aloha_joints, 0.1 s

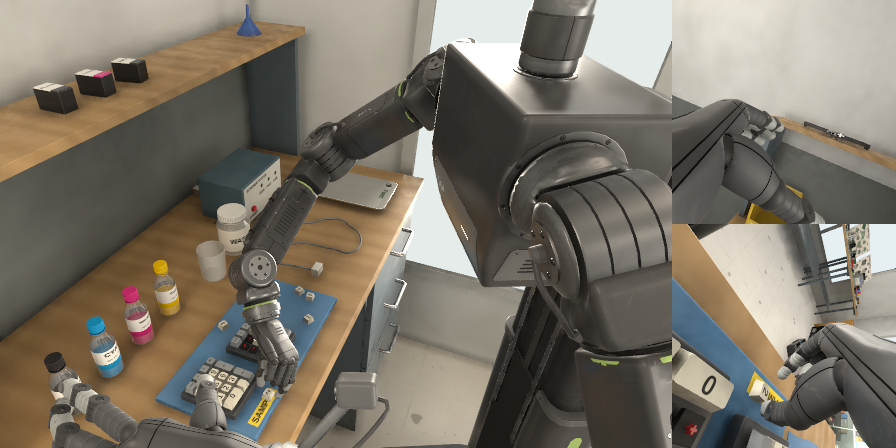R joints 46 32 -87 88 99 -45 -117, 386 -3 37, 31 39 -87, -79 61 0, 15, tips 13 21 105, 13 59 105, 6 37 62, -9 34 55, -18 33 50. L joints -17 37 31 133 82 -35 34, 446 283 423, 51 -82 -26, -82 -38 -42, 81, tips 13 10 103, 18 -89 104, 3 -89 105, -11 -90 102, -24 -88 86. Torso joints 847. Base. Camera 323 513 732, -7 -82 -57, -100 6 3
[-0.304, 0.645, 0.540, 2.327, 1.431, -0.608, 0.600, 1.00, 0.013, 0.010, 0.103, 0.018, -0.089, 0.104, 0.003, -0.089, 0.105, -0.011, -0.090, 0.102, -0.024, -0.088, 0.086, 0.796, 0.559, -1.512, 1.540, 1.726, -0.784, -2.050, 0.18, 0.013, 0.021, 0.105, 0.013, 0.059, 0.105, 0.006, 0.037, 0.062, -0.009, 0.034, 0.055, -0.018, 0.033, 0.050, 0.847, 0.000, 0.000, 0.000]

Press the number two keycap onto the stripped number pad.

[-0.304, 0.645, 0.540, 2.327, 1.431, -0.608, 0.600, 1.00, 0.013, 0.010, 0.103, 0.018, -0.089, 0.104, 0.003, -0.089, 0.105, -0.011, -0.090, 0.102, -0.024, -0.088, 0.086, 0.774, 0.542, -1.504, 1.499, 1.743, -0.783, -2.092, 0.13, 0.013, 0.023, 0.104, 0.013, 0.057, 0.105, 0.005, 0.037, 0.061, -0.009, 0.034, 0.055, -0.018, 0.033, 0.050, 0.847, 0.000, 0.000, 0.000]
